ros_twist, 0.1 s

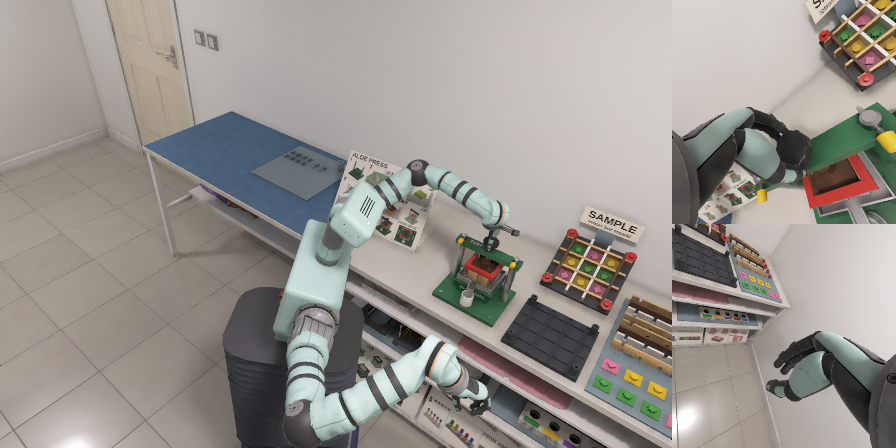R 458 -401 312, 0 0 -100, 100 8 0, 17, tips 13 24 105, 20 54 105, 5 54 105. L 601 291 243, 1 0 -100, -27 -96 0, 43, tips 13 -12 104, 20 -68 105, 5 -67 105. Base. Camera 236 -1007 1240, -10 79 -61, 99 15 3

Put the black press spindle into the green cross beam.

right_twist: {linear: {x: 0.001, y: -0.005, z: -0.003}, angular: {x: 0.00, y: 0.00, z: 0.00}}
right_gripper: {position: 0.018}
right_thumb: {thumb_x: 0.000, thumb_y: 0.000, thumb_z: 0.000}
right_index: {index_x: 0.000, index_y: 0.000, index_z: 0.000}
right_middle: {middle_x: 0.000, middle_y: 0.000, middle_z: 0.000}
left_twist: {linear: {x: 0.002, y: -0.003, z: -0.001}, angular: {x: -0.03, y: 0.00, z: -2.01}}
left_gripper: {position: 0.028}
left_thumb: {thumb_x: 0.000, thumb_y: -0.010, thumb_z: -0.005}
left_index: {index_x: 0.000, index_y: 0.009, index_z: -0.008}
left_middle: {middle_x: 0.000, middle_y: 0.000, middle_z: 0.000}
cmd_vel: {linear: {x: -0.001, y: 0.001}, angular: {z: 0.01}}
